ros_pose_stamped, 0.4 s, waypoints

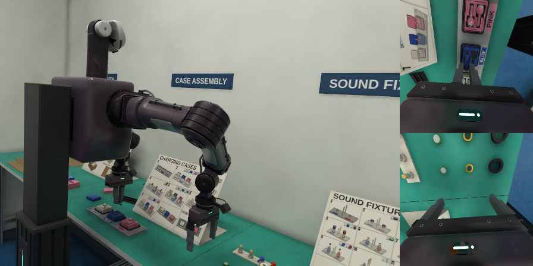R 247 -381 83, 0 0 -100, -100 -2 0, 110. L 223 87 86, 0 0 -100, -100 0 0, 13. Base. Camera -442 -917 550, 76 64 -12, 65 -75 8
right_pose: {position: {x: 0.2470, y: -0.3807, z: 0.0831}, orientation: {x: 0.713, y: -0.701, z: -0.002, w: 0.002}}
right_gripper: {position: 0.1100}
left_pose: {position: {x: 0.2234, y: 0.0869, z: 0.0859}, orientation: {x: -0.707, y: 0.707, z: 0.000, w: 0.001}}
left_gripper: {position: 0.0135}
base: {forward: 0.0000, left: 0.0000, turn_left: 0.000}

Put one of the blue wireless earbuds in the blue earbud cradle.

right_pose: {position: {x: 0.2470, y: -0.3806, z: 0.0832}, orientation: {x: 0.713, y: -0.701, z: -0.002, w: 0.002}}
left_pose: {position: {x: 0.2233, y: 0.0880, z: 0.0829}, orientation: {x: -0.707, y: 0.707, z: 0.000, w: 0.001}}
left_gripper: {position: 0.0115}
base: {forward: 0.0000, left: 0.0001, turn_left: 0.000}
